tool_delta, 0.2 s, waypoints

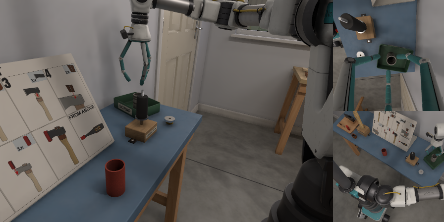R -93 239 778, -1 100 0, -48 0 88, 58, tips 0 -36 200, 30 18 200, -30 17 199. Camera 392, 3 43 90, 100 -8 0

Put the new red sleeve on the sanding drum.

R526448466500500500501i500500500m500500500
